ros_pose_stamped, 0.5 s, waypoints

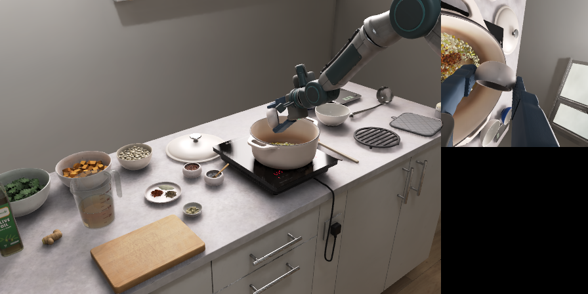R 866 -38 240, 87 -3 -50, 49 -17 86, 67. Camera -131 874 808, 73 -50 -47, -58 -81 -3
pose: {position: {x: 0.8657, y: -0.0380, z: 0.2399}, orientation: {x: 0.668, y: 0.551, z: 0.374, w: 0.333}}
gripper: {position: 0.0673}

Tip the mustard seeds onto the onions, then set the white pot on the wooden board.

pose: {position: {x: 0.8631, y: -0.0633, z: 0.2405}, orientation: {x: 0.773, y: 0.370, z: 0.447, w: 0.258}}
gripper: {position: 0.0576}
